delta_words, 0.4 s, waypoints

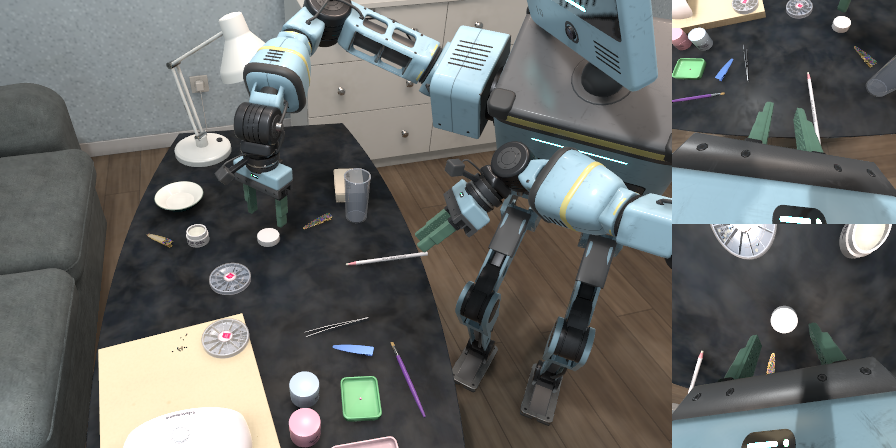R -140 705 884, -1 100 0, -82 -1 57, 68. L 165 673 767, -72 68 -13, 3 22 98, 30. Camera 776, 0 64 77, 100 0 0

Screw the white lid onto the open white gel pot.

R up 1 tipaway 0 L left 13 down 56 away 65 tipaway 12 ccw 11 tipleft 9
